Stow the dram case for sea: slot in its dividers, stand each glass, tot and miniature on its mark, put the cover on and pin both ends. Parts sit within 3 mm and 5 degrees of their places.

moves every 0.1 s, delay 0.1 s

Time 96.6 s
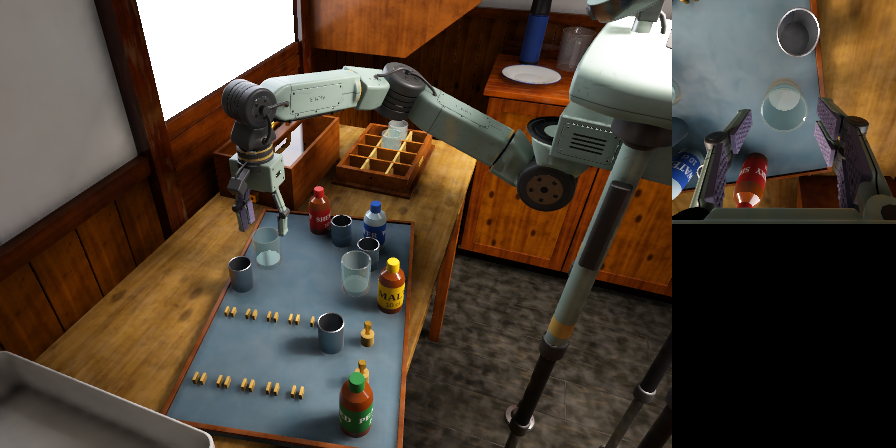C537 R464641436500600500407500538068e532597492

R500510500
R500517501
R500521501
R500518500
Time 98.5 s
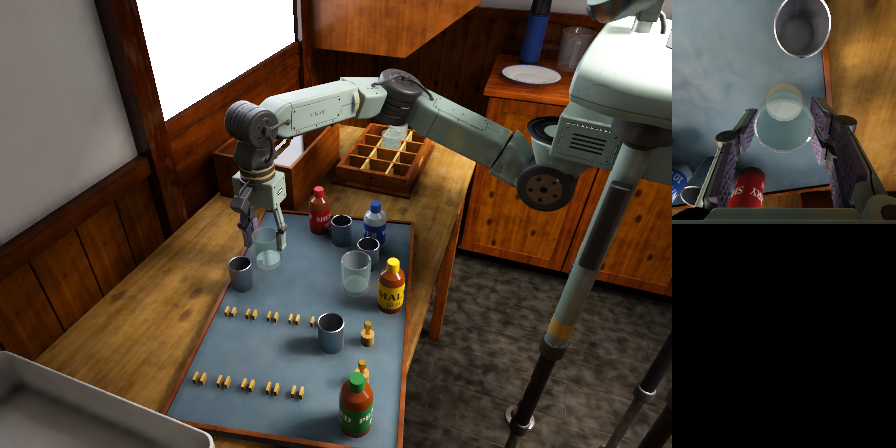C537 R464649436500600500407500538054e532600495

R512467516
R517463524
R521463530
R522464532
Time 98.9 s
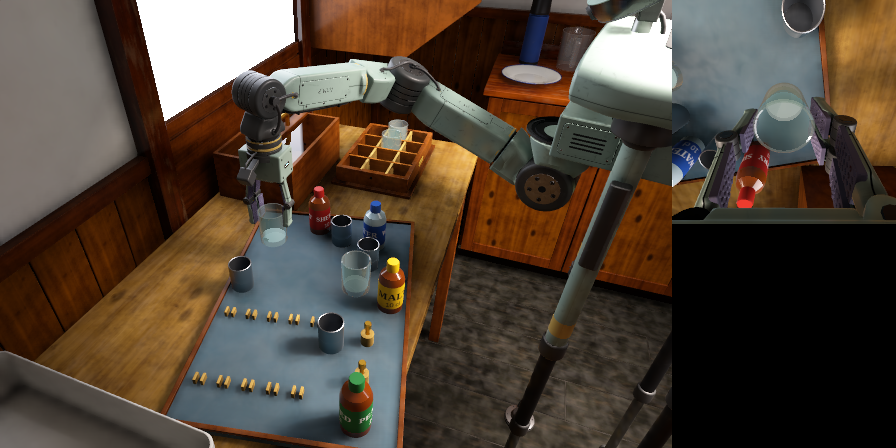C537 R468637443500600500407500538054e537594499

R523464533
R524469534
R525476535
R526485538
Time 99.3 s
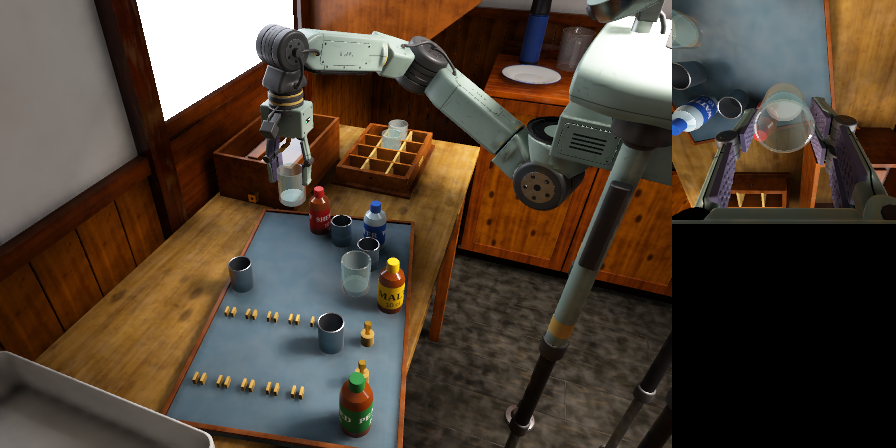C537 R478622457500600500407500538054e547587509

R527493539
R529500541
R529503541
R530505543
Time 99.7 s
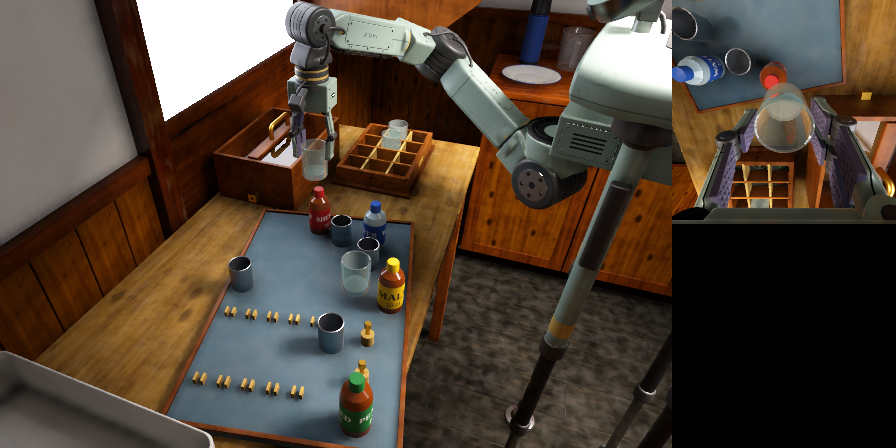C537 R490619473500600500407500538054e561587522

R531505544
R530506543
R530506543500500500500
R530507543
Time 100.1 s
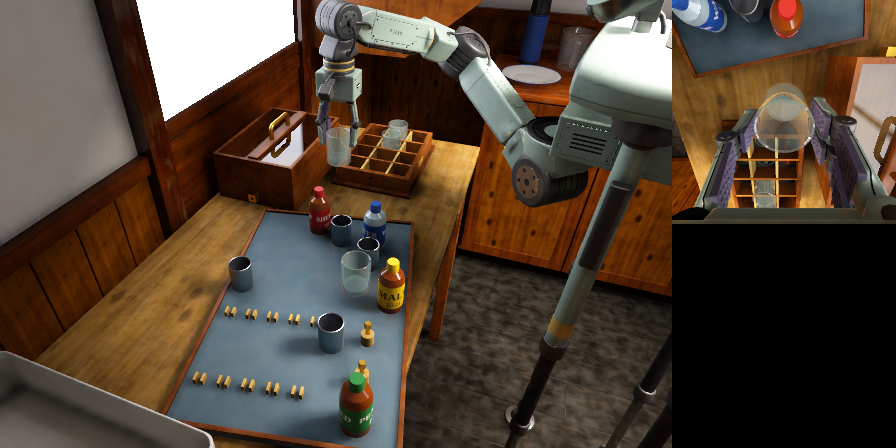C537 R503621491500600500407500538054e577590534

R531506544
R530506543
R530506543e543503509
R530506543e545496504
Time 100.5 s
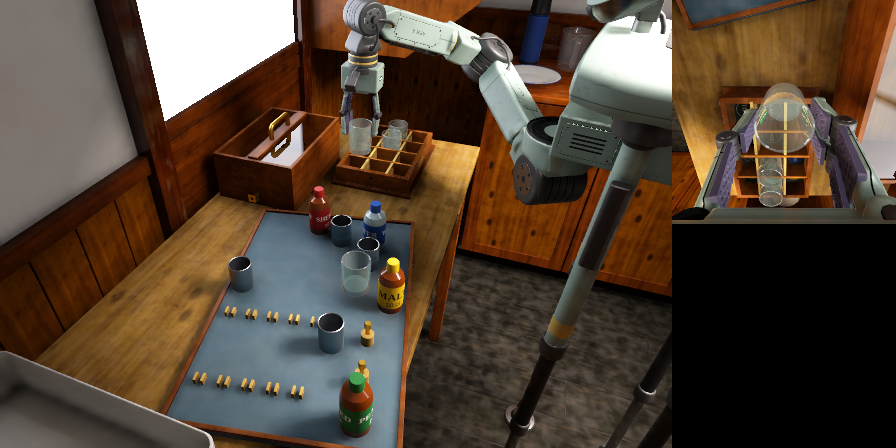C537 R516624510499600500407499538054e594596542

R529507542e541503504
R526511537e533511505
R521515530e529505501
R514520520e524499498
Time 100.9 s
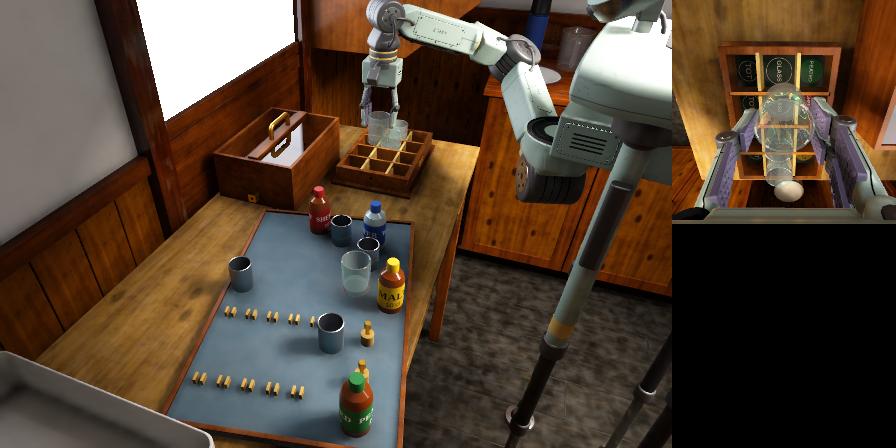C537 R528628528499600499407500538054e612598544

R508522511e515501499
R502518504
R500512501
R500506500
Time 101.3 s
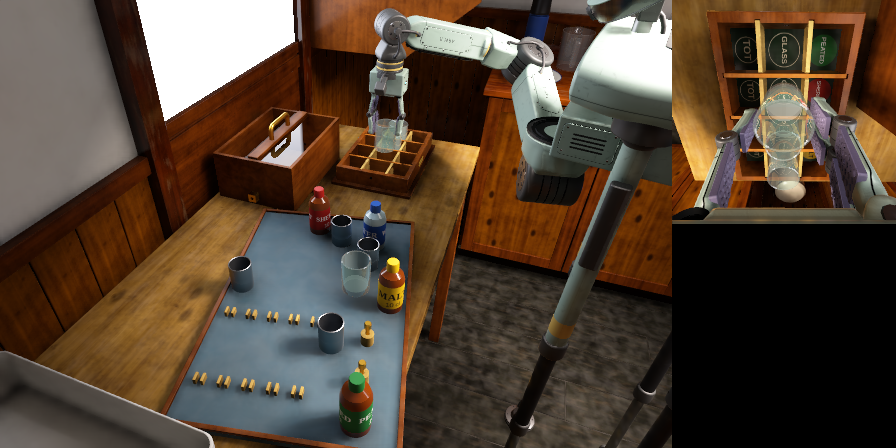C537 R532636533500600500407500538054e619599544

hold
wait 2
R500501499
R500502500
R500504500500500499500
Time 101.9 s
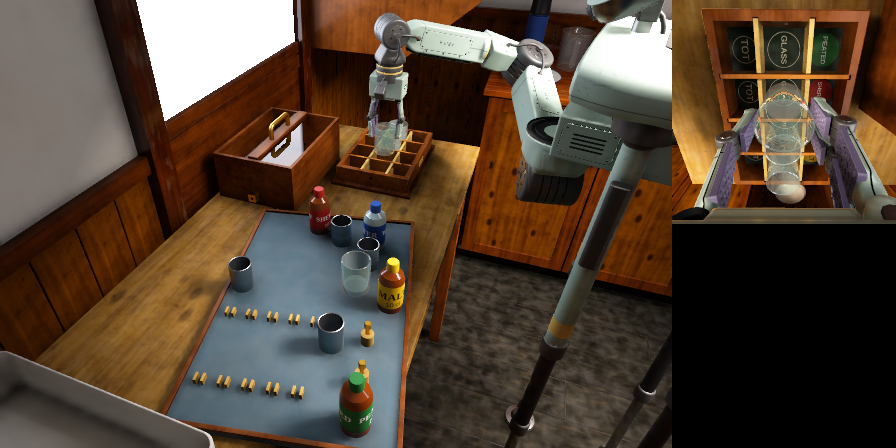C537 R532638533500600500407500538054e619600544

R500506500
R500510500
R501512500
R501514500
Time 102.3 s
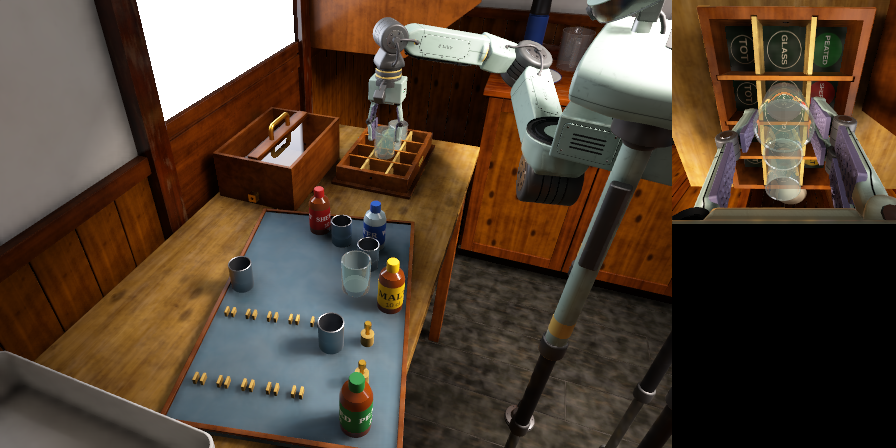C537 R532641533501600500407501538054e619601545

R500515500
R499514500
R500512500
R500508500
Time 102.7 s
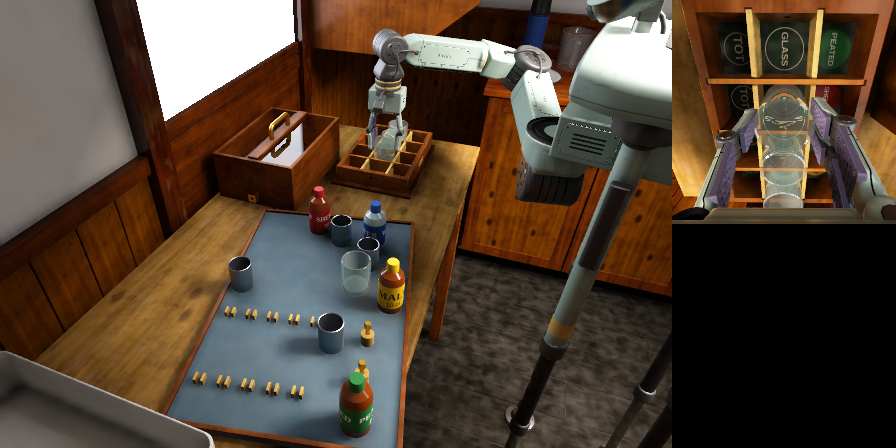C537 R532647533501600500407501538054e619604546

R500505500
hold
hold
hold
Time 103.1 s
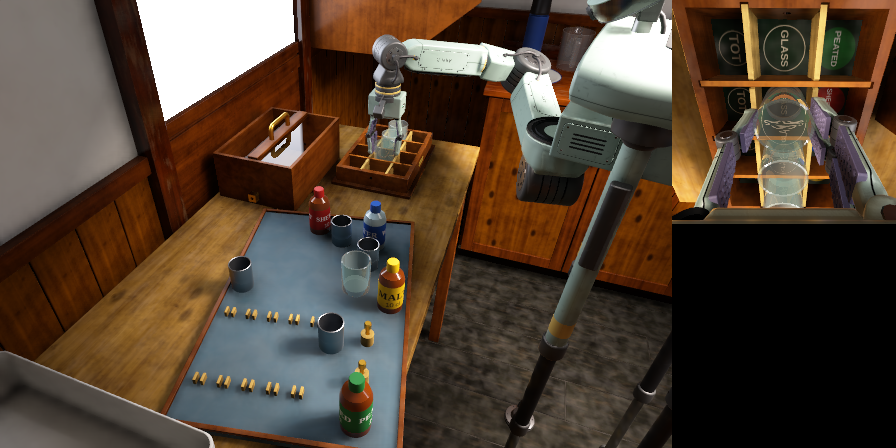C537 R532650533501600500407501538054e620606546

R500500500500500500510
hold
hold
hold
R500495500
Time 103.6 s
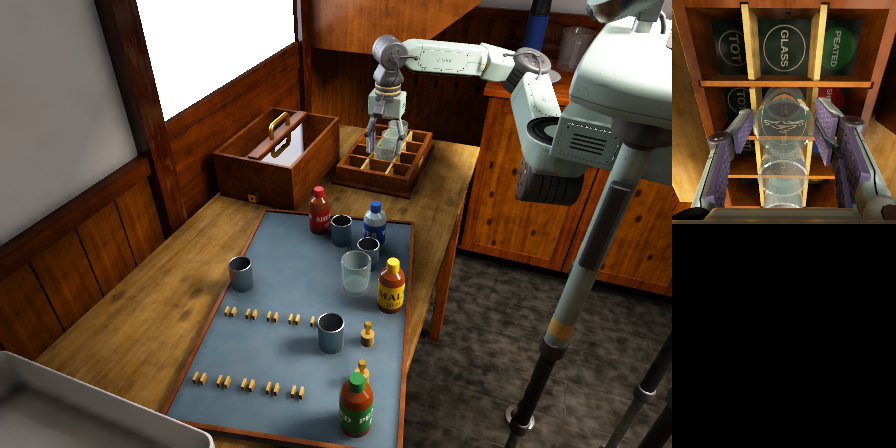C537 R532650533501600500407501538064e620606546

R500485500
R499474496500500500504
R498468490
R496470479500499500500
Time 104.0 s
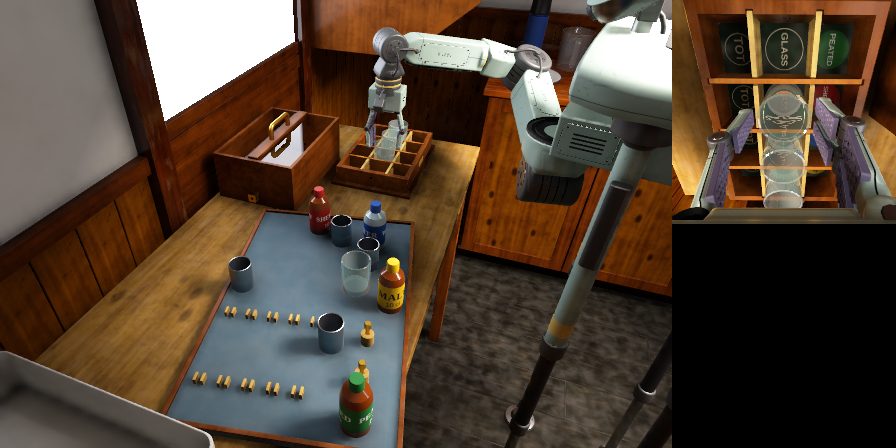C537 R532644533501600500407501538065e619603545

R494480466
R491489455500499500500
R489494449500499500500
R489496447
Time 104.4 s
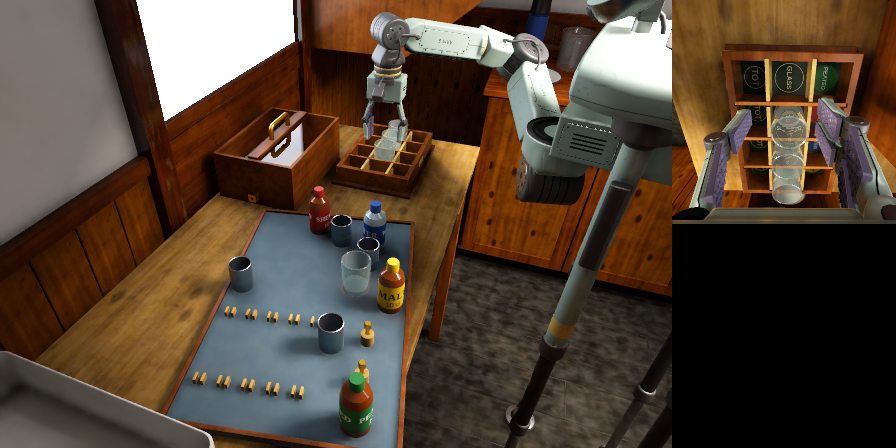C537 R529634520500600500407500537068e614596543

R490497448499499500500
R490497447e468492494
R489497446499498500500e461499495
R488497447e459497492
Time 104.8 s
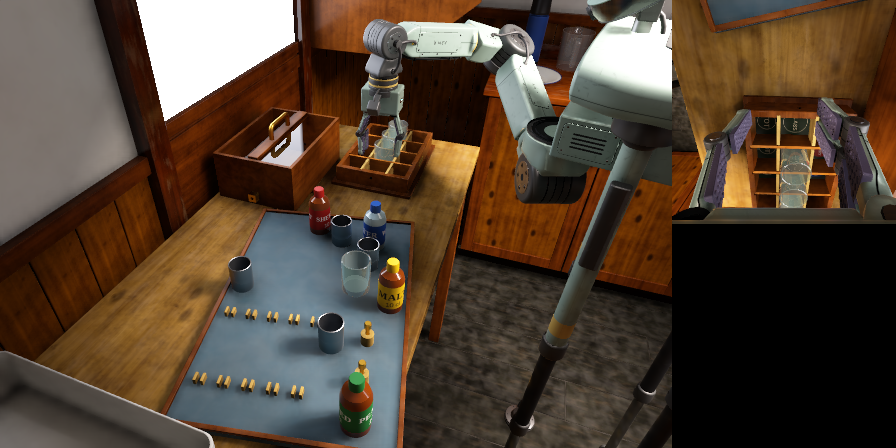C537 R525633497501600500406500535068e602591540

R489497448e456501490
R489497447500499501500e456499486
R489497447e453501483
R489497446499499500500e452501480
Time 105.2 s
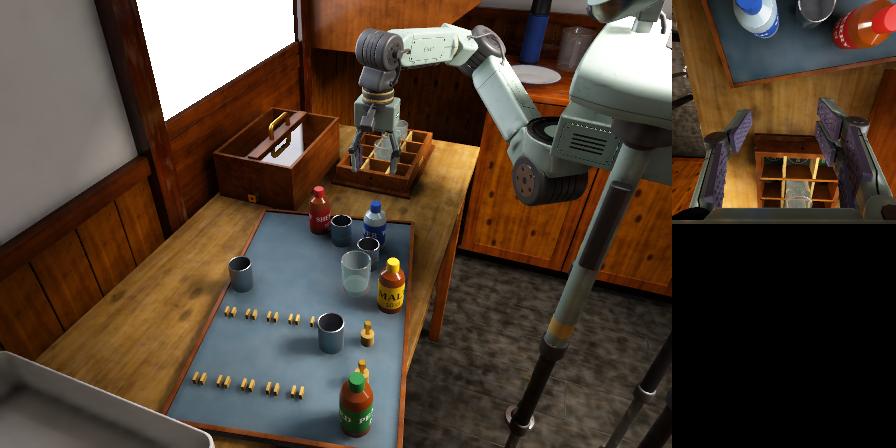C537 R520632474500600500406500534068e583590536

R489498447499498500500e455499476
R489501448e454505474
R490505450e458505472
R490509451499499500500e464500470
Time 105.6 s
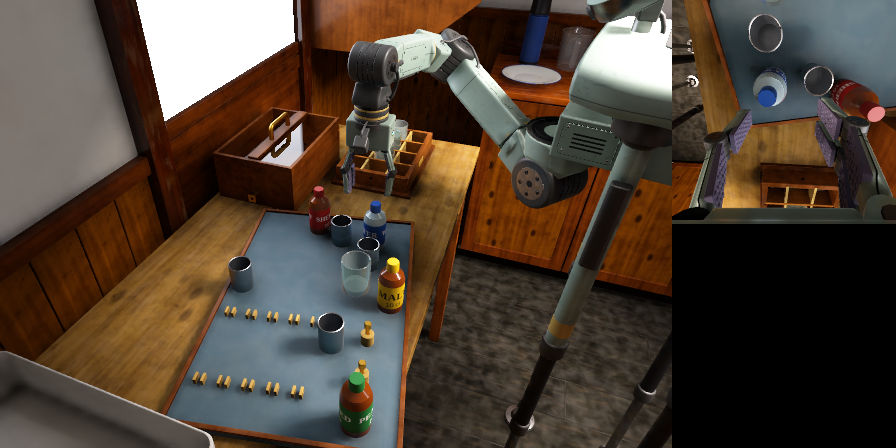C537 R515631451500600501405500532068e563590525

R490512451e463505468
R490514451499499501500e461513466
R490516453e467511466
R492514458500499501500
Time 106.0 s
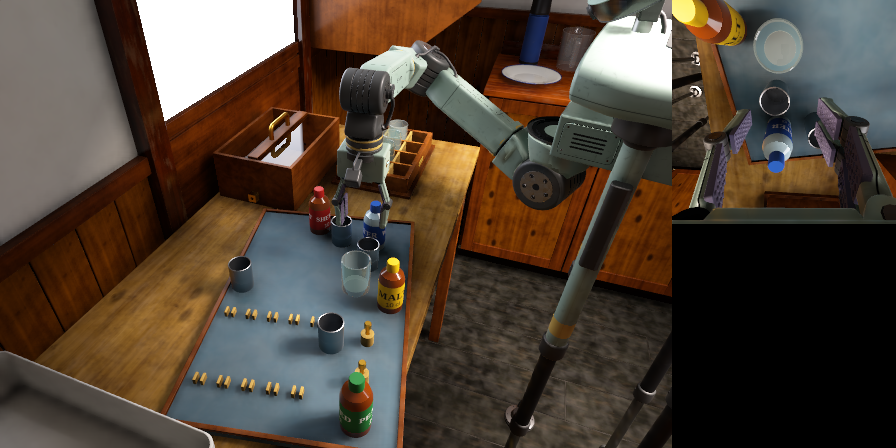C537 R511636430501600500405500531068e546593512

R494511470500499501500
R496507483
R498503494
hold
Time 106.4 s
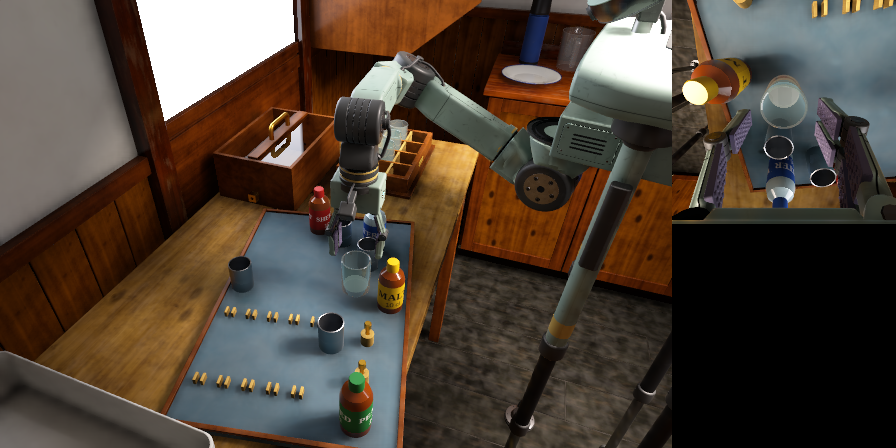C537 R508641417500600501404500529068e538594501

hold
hold
hold
R500505500
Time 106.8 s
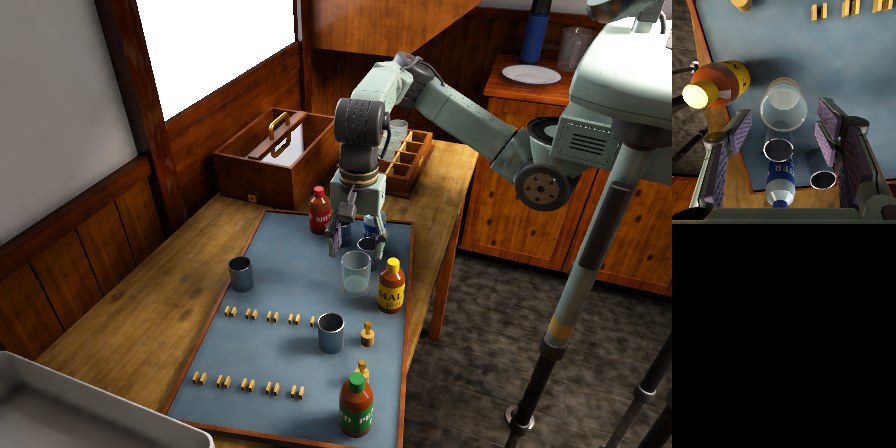C537 R508641416500600500404500529068e538594501

R500511500
R500517500
R500521500
R500518500
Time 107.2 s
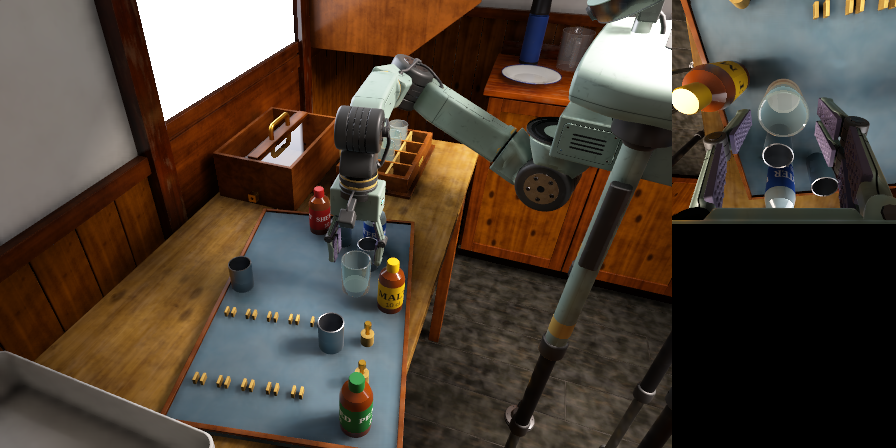C537 R508645416500600500404500529068e537595501

R500511500
R500505500
R500502500
hold
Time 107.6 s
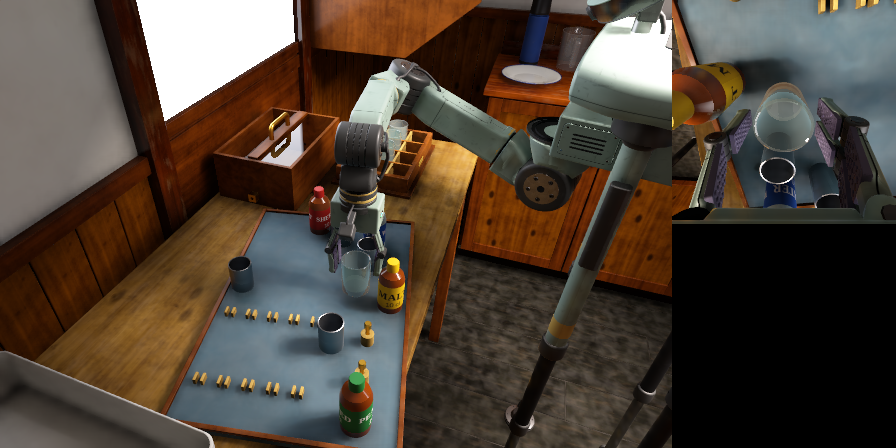C537 R508650416500600500404500530068e537598502

R500500500500499499482
hold
R500500500500500500500
hold
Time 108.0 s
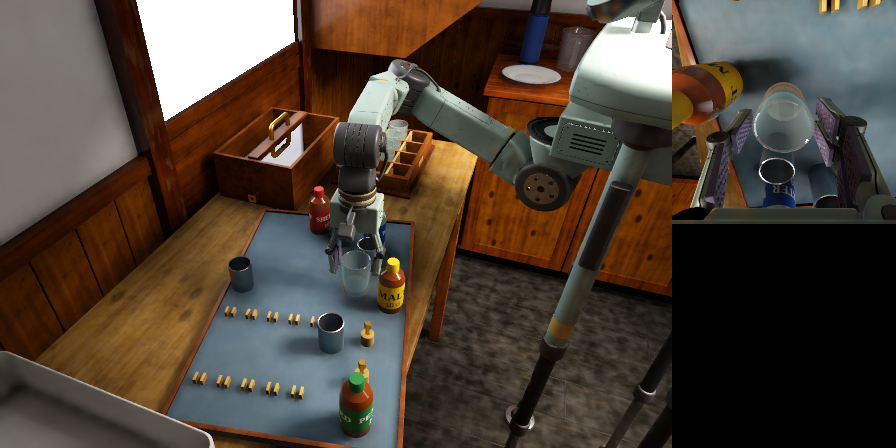C537 R508650416500600500404500529059e536598502

hold
hold
hold
hold
R500493500
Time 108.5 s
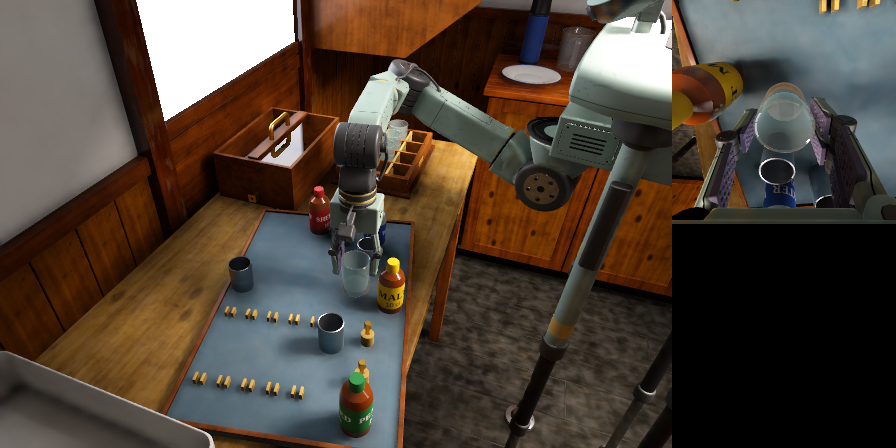C537 R508650416500600500404500529054e537598502

R500485501
R501471504
R501461508
R503458516
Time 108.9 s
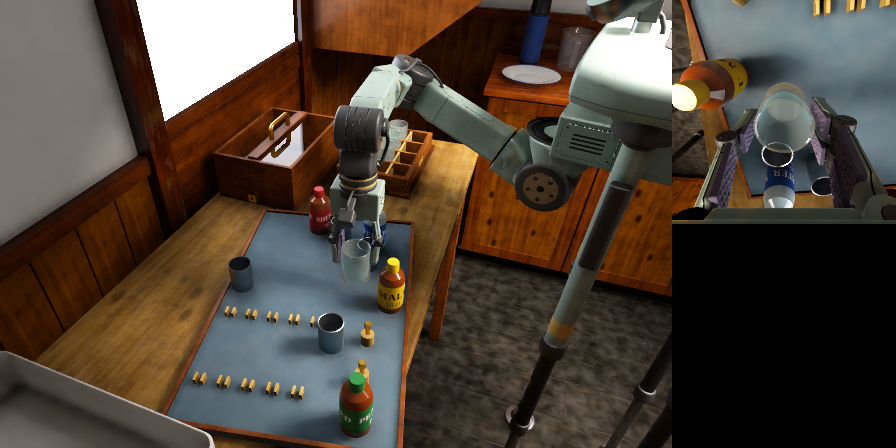C537 R508642418500600500404500529054e538595502

R504460525500501500500
R506465534
R507470541500501500500
R508476544
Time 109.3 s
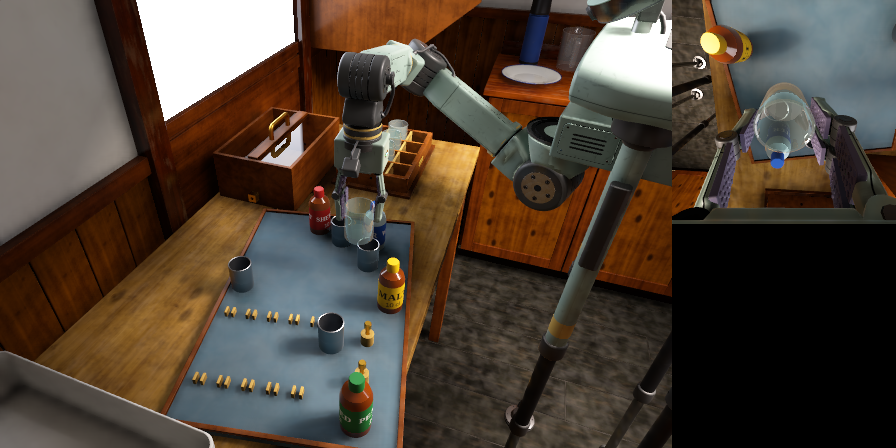C537 R510626429500600499405500530054e545589508

R508481546501502499500
R508489547
R508495548
R508500550500501500500
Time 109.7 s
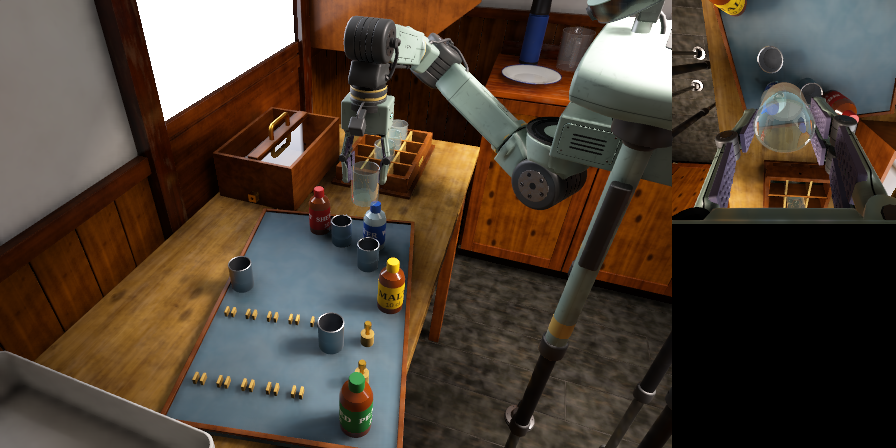C537 R514619449500600500405500532054e556590520

R508503552500502500500e534510530
R509506551e539505527
R509507551501501500500e544499523
R509508552501501500500e546499520
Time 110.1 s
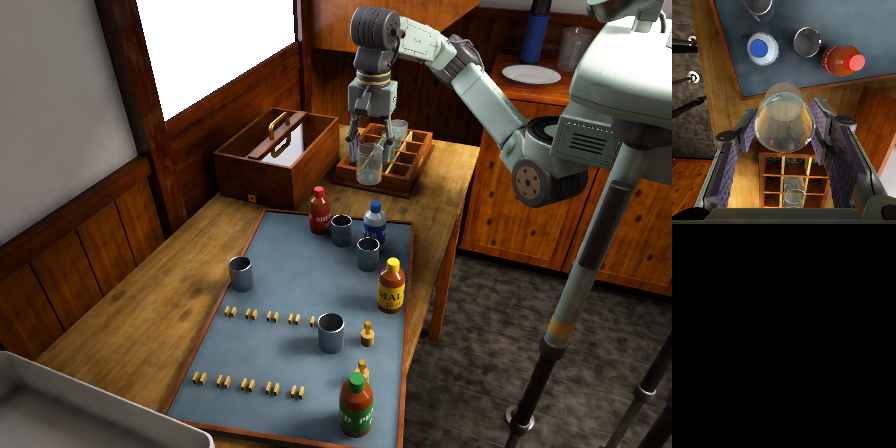C537 R518620471500600499406500533054e570594533

R509507551500502500500e540505517
R509507552e542502513
R509507551501501500500e539503511
R509507551501501500500e537500507
